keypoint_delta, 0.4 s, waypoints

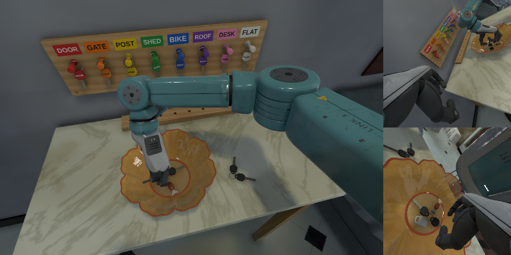R -101 453 237, -25 97 5, 43 16 -89, 17, tips 17 24 107, 17 70 108, 6 43 71. L -466 266 178, 0 100 -1, -42 -1 -91, 20, tips 17 -22 106, 17 -72 108, 6 -44 74. Base. Head -13 49. Camera 504, 0 75 66, 100 0 0

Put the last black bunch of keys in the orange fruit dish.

R508475499515502514497499498t499499500i500500500m500500503 L500500500502500504498500496t500500500i500500500m500500500
